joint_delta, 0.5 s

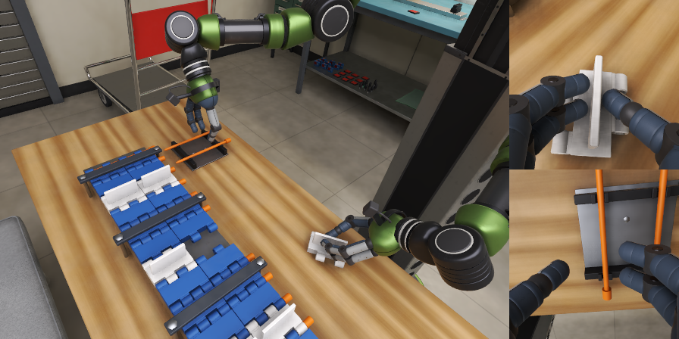R joints 8 20 71 37 -106 71, 564 -228 100, 0 0 -100, 28 -96 0, 39, tips 0 -29 145, 12 28 147, -12 28 147. L joints 21 -14 86 56 -98 3, 410 147 40, 57 -51 -64, -67 -74 0, 10, tips 0 15 145, 12 -12 146, -12 -12 147. Torso joints 813. Base. Camera 742 414 581, -34 -65 -68, -91 40 7

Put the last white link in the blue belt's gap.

R500500500500500500501t500500500i500501500m500501500 L498500501501500502490t500492498i500508498m500509498 B500500500
